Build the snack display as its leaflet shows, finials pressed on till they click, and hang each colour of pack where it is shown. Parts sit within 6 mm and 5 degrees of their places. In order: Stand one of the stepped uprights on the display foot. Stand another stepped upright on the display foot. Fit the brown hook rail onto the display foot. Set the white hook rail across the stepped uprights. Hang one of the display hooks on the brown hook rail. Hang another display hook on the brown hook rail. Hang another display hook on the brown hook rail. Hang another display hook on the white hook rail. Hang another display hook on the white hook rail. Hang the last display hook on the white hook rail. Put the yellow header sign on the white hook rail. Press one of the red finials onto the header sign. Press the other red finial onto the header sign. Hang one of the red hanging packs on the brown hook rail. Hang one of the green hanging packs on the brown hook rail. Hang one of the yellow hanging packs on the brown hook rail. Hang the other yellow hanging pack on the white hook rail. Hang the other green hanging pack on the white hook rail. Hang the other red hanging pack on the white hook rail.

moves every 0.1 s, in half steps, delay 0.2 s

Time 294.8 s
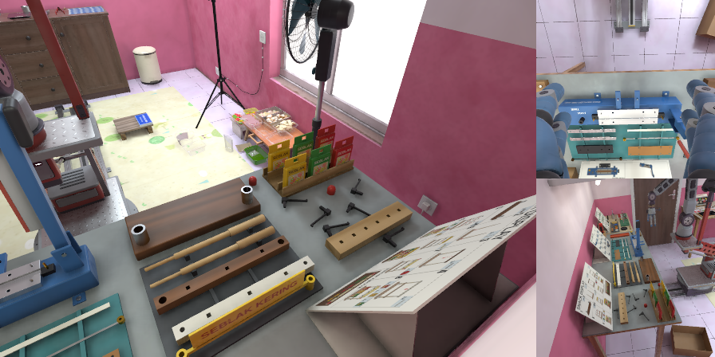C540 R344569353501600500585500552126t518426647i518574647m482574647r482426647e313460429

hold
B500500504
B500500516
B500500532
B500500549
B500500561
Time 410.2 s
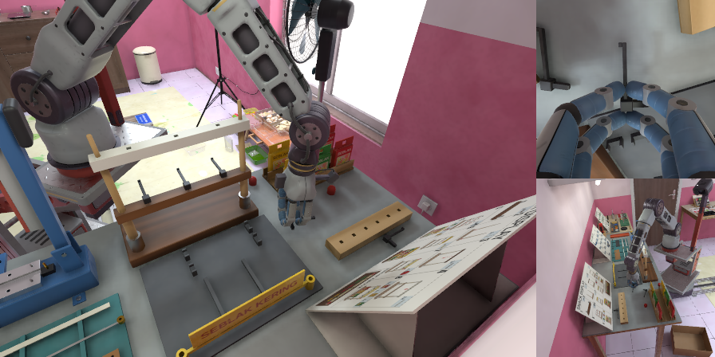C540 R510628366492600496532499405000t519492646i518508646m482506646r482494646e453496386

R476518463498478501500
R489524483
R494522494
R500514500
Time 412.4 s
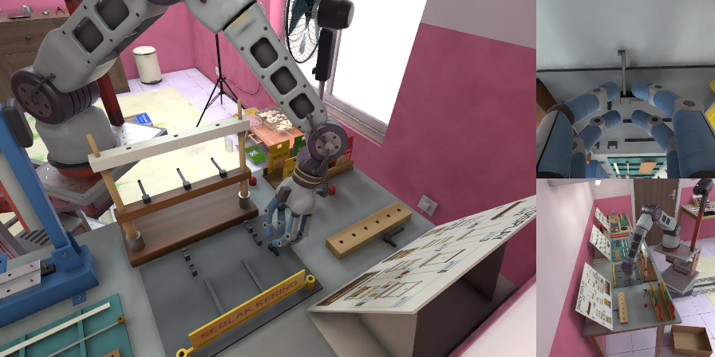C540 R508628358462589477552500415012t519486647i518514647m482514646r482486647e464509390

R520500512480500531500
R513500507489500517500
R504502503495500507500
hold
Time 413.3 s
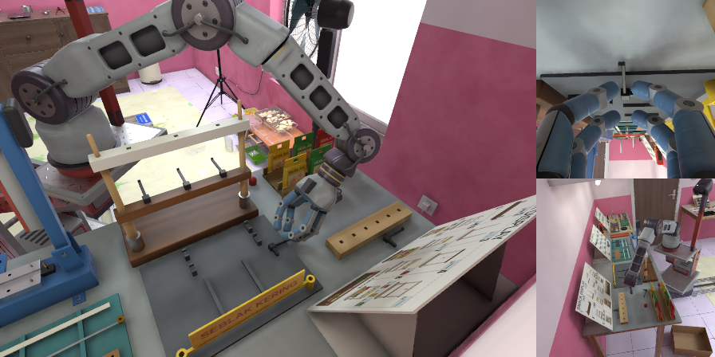C540 R511628361444575466552500414013t519486647i518514647m482514646r482486647e473523395

R499526503
hold
R502506499
Rt500502500i500499500m500499500r500502500
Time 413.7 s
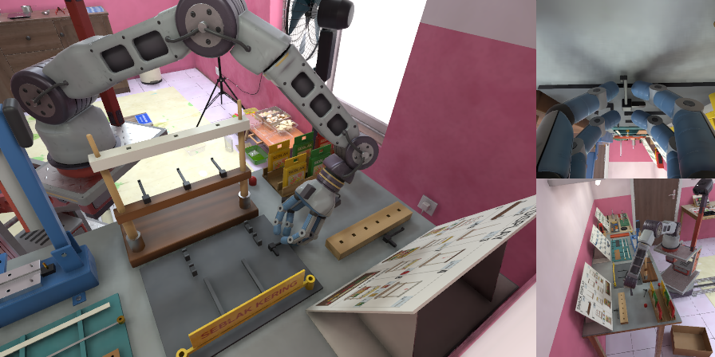C540 R511633361443575466552501414012t518486647i518514646m482514646r482486647e474526395

Rt500505500i500496500m500495500r500505500
hold
Rt500505500i500496500m500495500r500505500
Rt500505500i500495500m500495500r500505500
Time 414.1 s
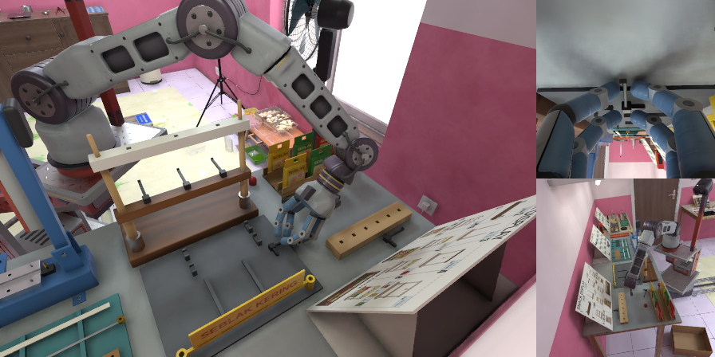C540 R511633361444575466552501414007t518489647i518513646m482511647r482489647e474527394

Rt500505500m500495500r500505500
Rt500504500i500495500m500496500
R497506504501500502500t500501499i500498499m500499499r500502499
Rt500504498i500493497m500494497r500507497
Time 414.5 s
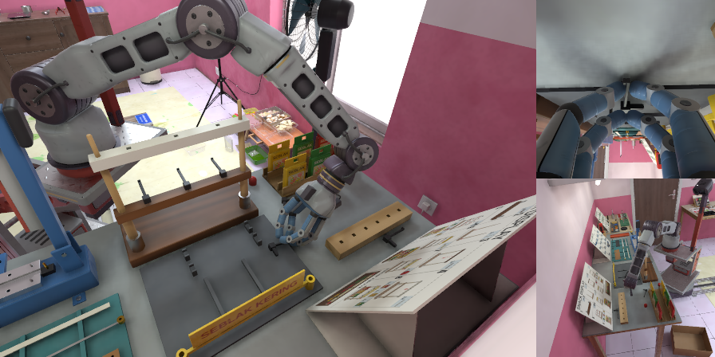C540 R511633361444576466552500414002t518494647i518512647m482507647r482493647e474526394

Rt500507496i500488494m500489494r500512494
Ri500487495m500488495r500512494
Rt500507497m500488495
hold
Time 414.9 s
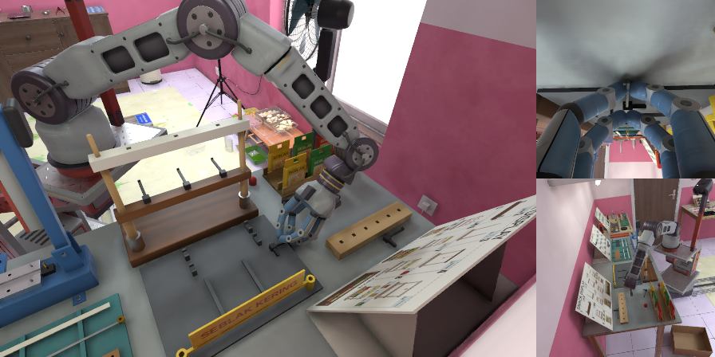C540 R511633361443575466552500414000t518495646i518511646m482506646r482495646e474527395

hold
R498488501
R496468500501496502500
R493438499503490505500t500505497i500490496m500491495r500510495
R488418499503482510500t500503498i500494498m500494497r500506497
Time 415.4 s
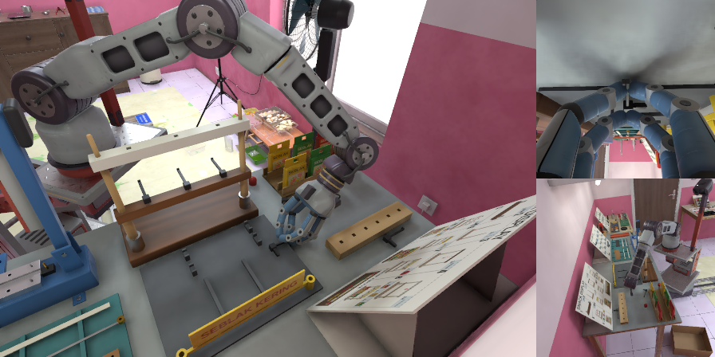C540 R511630361443575466552501415000t518495646i518510646m482506646r482495646e474525395

R481398499506474515500t500502499i500495498m500495498r500505498
R474384498507466517500
R469374496507462521500t500503499
R467372497505460522500t500505498i500494498m500494497r500507497
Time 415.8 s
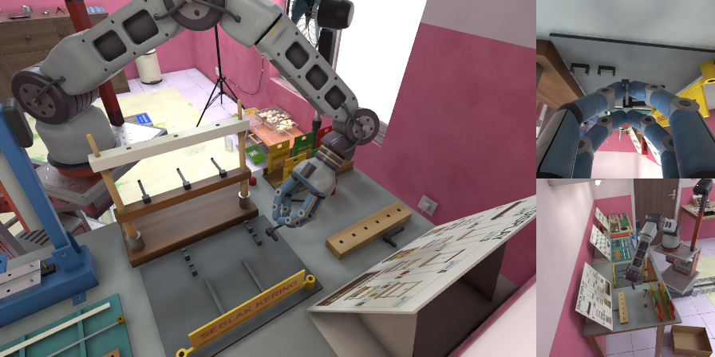C540 R507611361444572459566509425001t518494646i518510646m482507646r482494647e467511398

R465372498506460524500i500493498m500492497r500508497
R465370498505460522500t500506497i500492497m500491496r500509496
R465370498503462523500t500507497i500490496m500490496r500510495
R465372498503464523500i500489496m500489495r500511495
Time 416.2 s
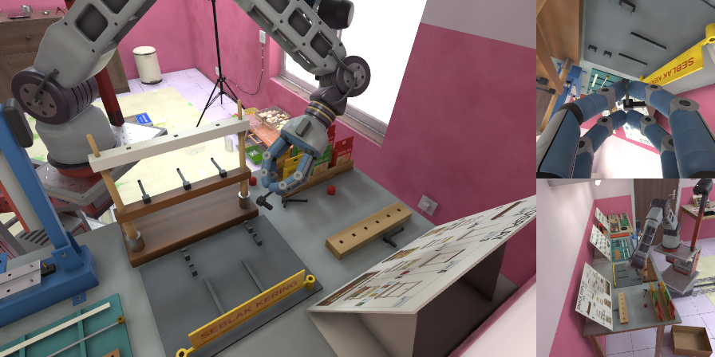C540 R500585360447566446582523447000t518494646i518510646m482506646r482494647e454494403

R459378499503466526500t500508497r500512495
R448390501502466529500
R432412505503468535500i500489495
R416432509504470541500
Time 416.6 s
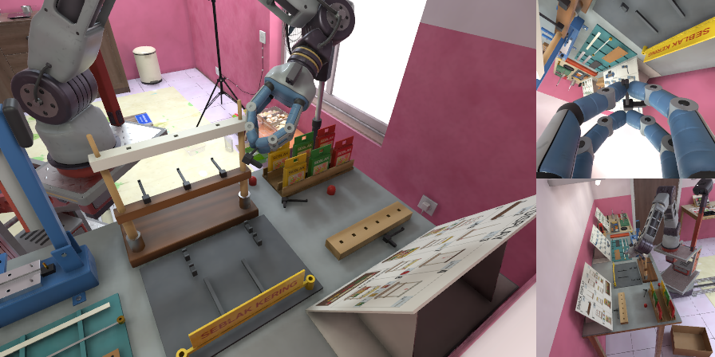C540 R492561359452559435587538469000t518495646i518510647m482506646r482495647e439480407

R400454513503470548500
R389468517501470552500
R387480522500472555500
R391488525501472556500
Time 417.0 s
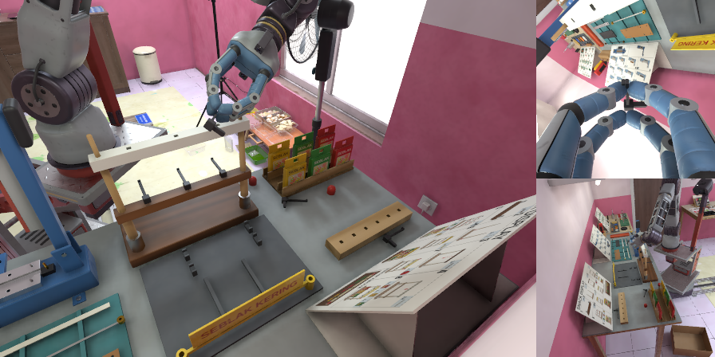C540 R473549362451545425576564489000t518495647i518510646m482506646r482495647e424471410

R397500524502474558500
R404512520500478559500
R413528515498482560500
R423540512497484558500
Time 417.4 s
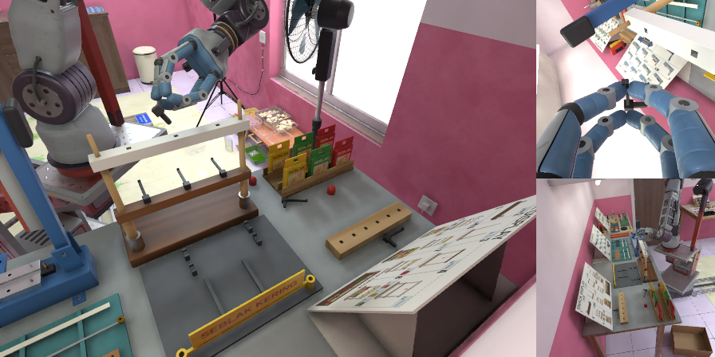C540 R451548366452526416546589501000t518495647i518510646m482506646r482495647e414467414

R436546512496488552500
R450548513497490545500
R465544512497492533500
R478538510498494522500t500505497i500493497m500492497r500508496
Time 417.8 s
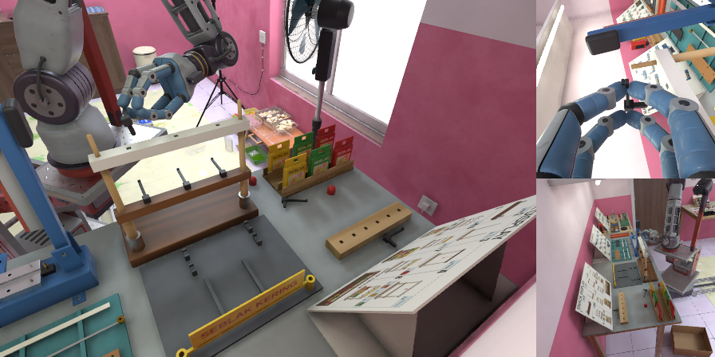C540 R438556368455506411511599502000t518495647i518510646m482506646r482495647e421470418

R489522506499496510500t500503498i500496498m500495498r500505497
hold
R500500500r500505498
hold
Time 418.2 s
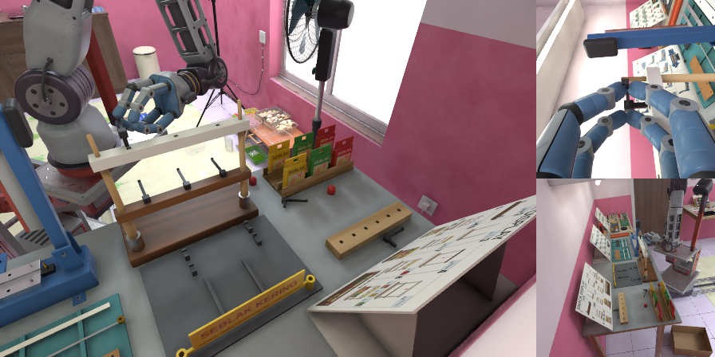C540 R435561369458500409500600500000t518494646i518511646m482506646r482494646e428473420

hold
R500504500498498496500
R499510503496496493500
R499512503497496495500
R500510500
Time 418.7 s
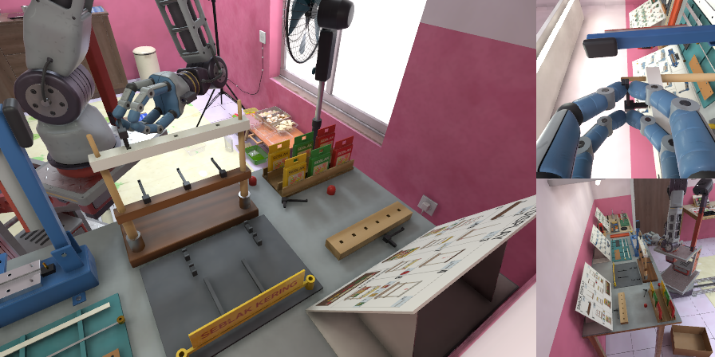C540 R435562369458501409502600500000t518494646i518511646m482506646r482494647e428473421

hold
R500504500
hold
hold
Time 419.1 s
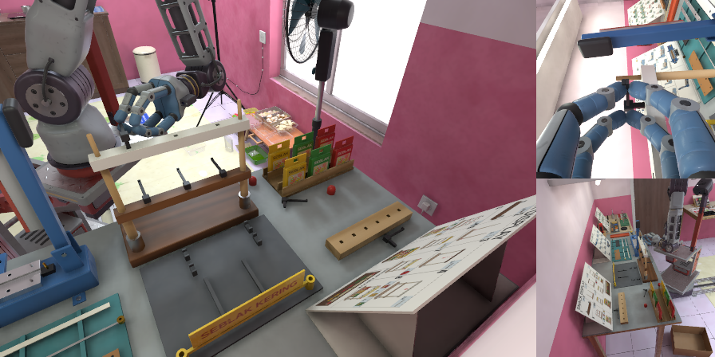C540 R435563369460500408504600499000t518494646i518511646m482506646r482494647e429474421

hold
R500506500502498499500
R500514500503496501500t500502499i500496499m500496498r500504498
R498516501t500501500i500499500m500499500r500501500
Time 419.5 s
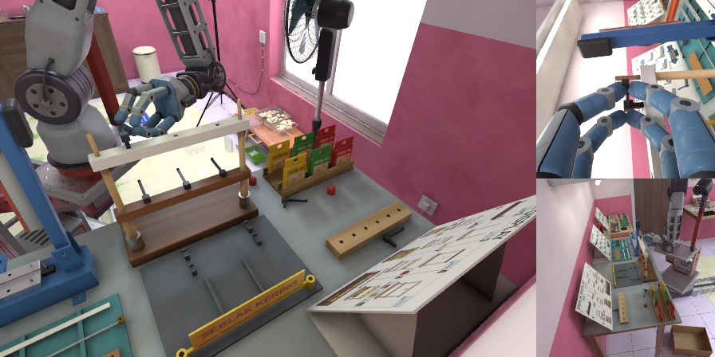C540 R435564370460501408504600499000t518494646i518511646m482506646r482494647e430474421

R500514500t500499500i500501500m500501500r500499500
R500508500
R500506500t500499500i500501500m500501500r500499500
Rt500499500i500501500m500501500r500499500
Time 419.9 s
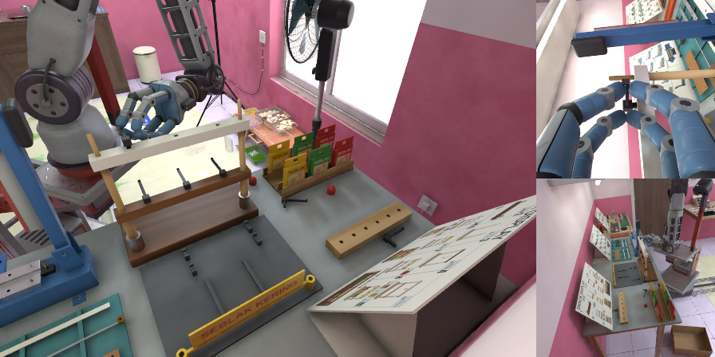C540 R435567370461501408503600500002t518493647i518512647m482507647r482493647e432476422

R500504500t500497500i500503500m500503500r500497500
Rt500493500i500506500m500507500r500493500
R502500504i500505500
R509496518502502499500i500502500
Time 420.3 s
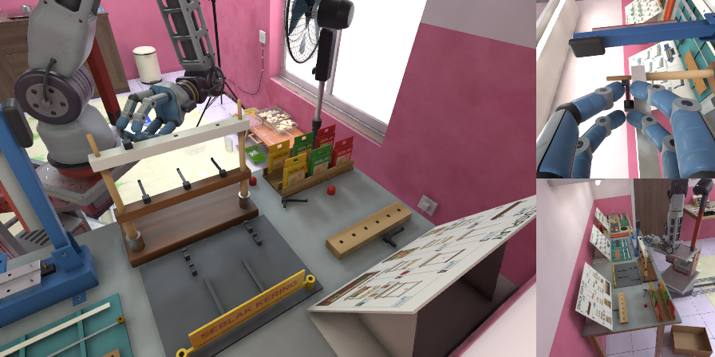C540 R435567370461501408503600500007t518491647i518514647m482509647r482491647e433476422

R518494533504504498500
R533486548510508493500i500498500
R546478560516514487500t500498500i500499500m500501500r500498500
R560466570524522481500
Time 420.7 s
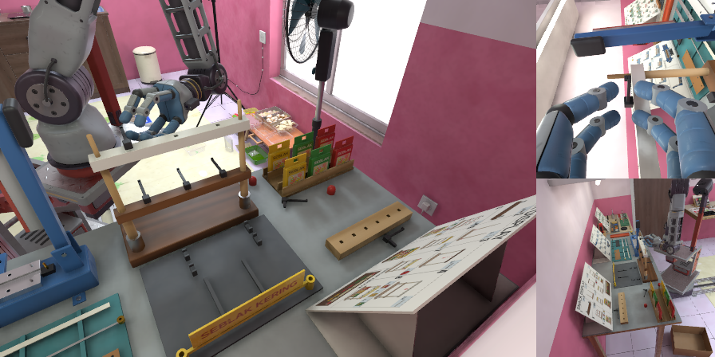C540 R438567374460503409504600502015t518486647i518517647m482515647r482485647e431475424

R571458573528528476500
R579452571534534470500
R583452566536536469500
R588456557538536468500
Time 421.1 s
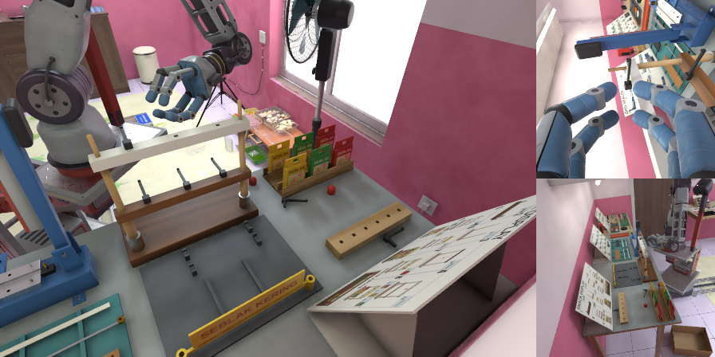C540 R450560388448525418520596517016t518484647i518516647m482516647r482484647e424471424

R589464547538536468500
R590478536538536470500
R589492522538536470500
R591514505536536469500
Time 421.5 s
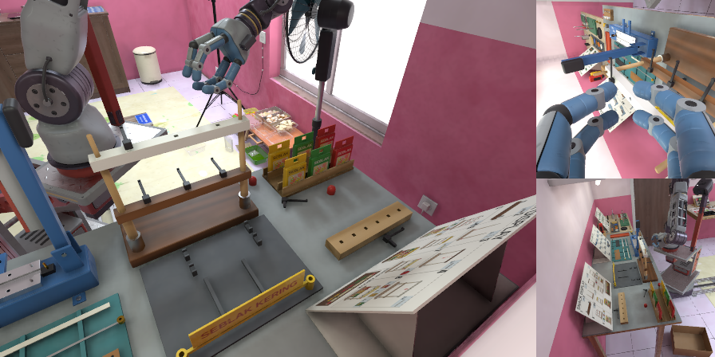C540 R467553400440556443546582533016t518484647i518516647m482516647r482484647e425472420

R590534490536534469500
R591558474537534471500
R589574463537534471500
R588586457534534470500
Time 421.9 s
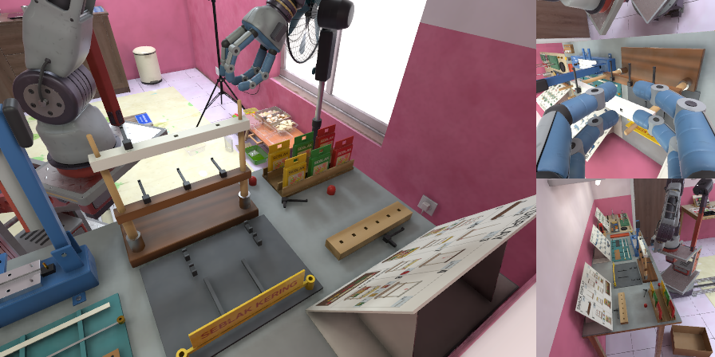C540 R485557402444579475569561537016t518484647i518516647m482516647r482484647e433476413

R582590458534532470500
R570596460532532471500
R556604465531530474500
R536614474528528476500
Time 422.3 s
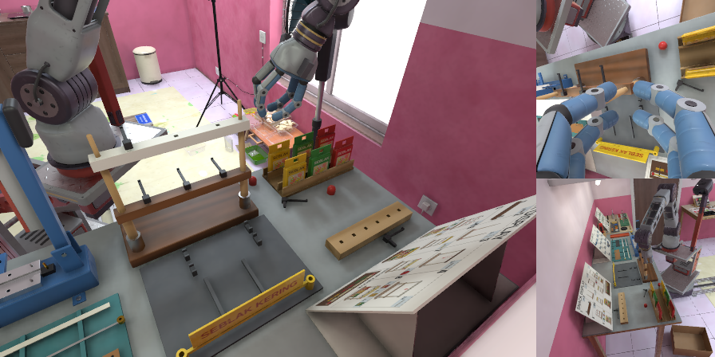C540 R503573396458591506587538532016t518484647i518516647m482516647r482484647e443483402

R522624481526524477500
R509630486524524478500
R501634490524524478500
R496628493522522481500
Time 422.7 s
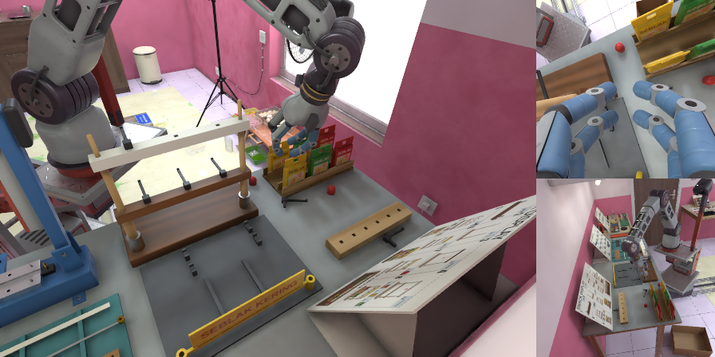C540 R511595392476592530596518521016t518484647i518516647m482516647r482484647e448490392

R496618493520520482500
R498598496517516484500
R497574499514514488500
R497542504
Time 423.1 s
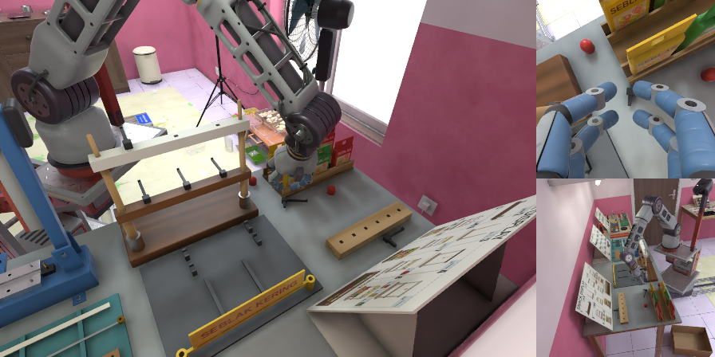C540 R512620391493588546600504508016t518484647i518516647m482516647r482484647e454498383

R498516501
hold
hold
hold
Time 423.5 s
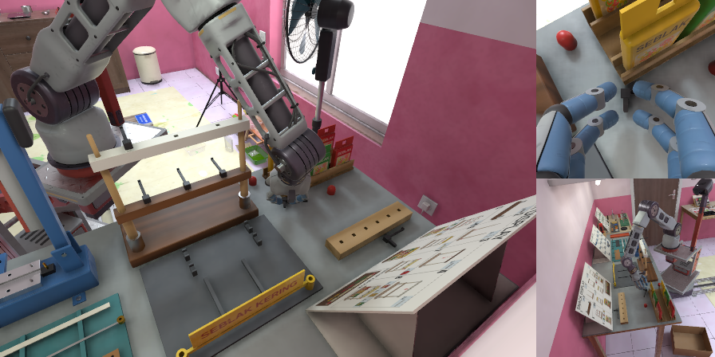C540 R512627391498586550600500504016t518484647i518516647m482516647r482484647e455501381

R500508504
R500516509
R499524512
R499524514499500498500
R499524514
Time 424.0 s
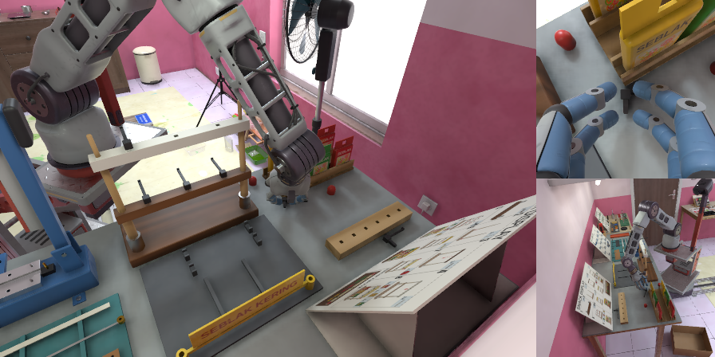C540 R512629392498587550600500504016t518484647i518516647m482516647r482484647e457502382

R499520512
R500512504
hold
R500504500t500503500i500496500m500496500r500504500
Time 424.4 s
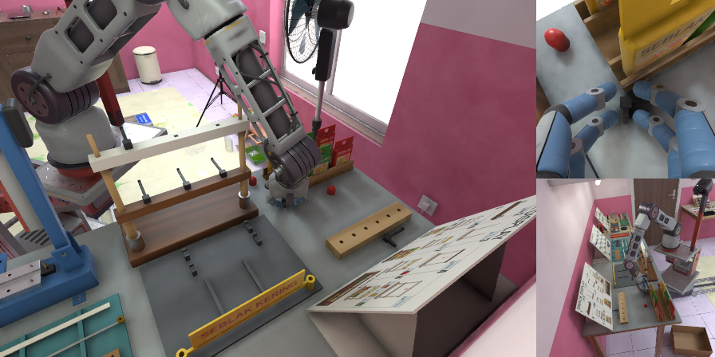C540 R511633395499587550600499504016t518484647i518516647m482516647r482484647e458504383

Rt500505500i500495500m500495500r500505500
Rt500505500i500495500m500495500
Rt500505500i500495500m500495500r500506500
Rt500505500i500495500m500495500r500506500
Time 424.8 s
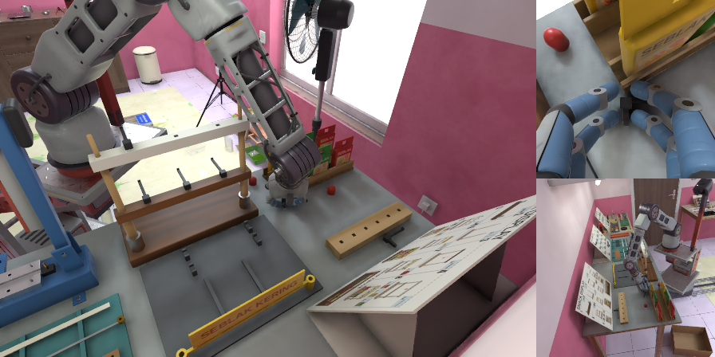C540 R511633395499587550600499504008t518488647i518512647m482512647r482486647e458504383

Rt500505500i500495500m500495500r500506500
Rt501500500i500494500m500494500r500506500
Rt500503498i500494497m500495497r500506497
Rt500506497i500491495m500491495r500511495
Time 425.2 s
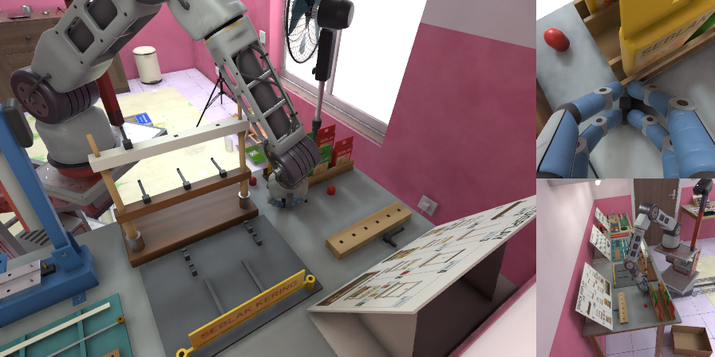C540 R511633395499587550600499503002t518491647i518509648m482509648r482488648e458504383

Rt500507497i500494496
Ri500496498r500510496
Rt500505498i500494498
hold
Ri500494497r500509497
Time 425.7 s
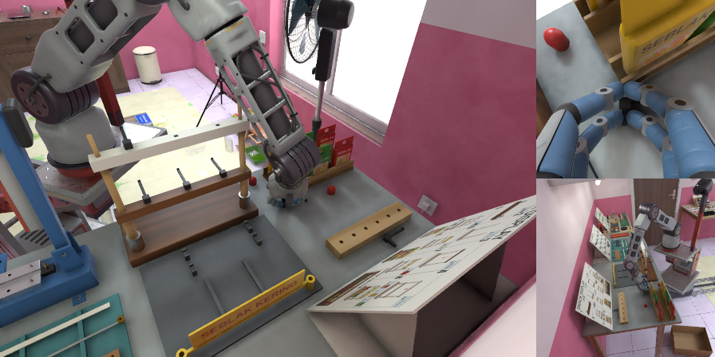C540 R511633395499587550600499504000t518493646i518505646m482508646r482489646e458504383

hold
R502502499
R502492492
R500480479502498499500
R497472461500492500500
R492472443501484502500r500509496
R487478421499472503500
